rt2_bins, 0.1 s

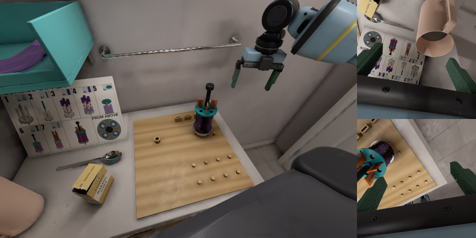R 482 -438 288, -1 1 -100, -49 -87 -1, 110. L 356 348 361, 43 0 -90, 0 100 0, 110. Base. Camera 166 -30 562, 65 -26 -71, -37 -93 0

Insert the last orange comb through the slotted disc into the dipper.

0 115 123 130 128 128 128 0 128 128 128 128 128 128 0 128 128 128
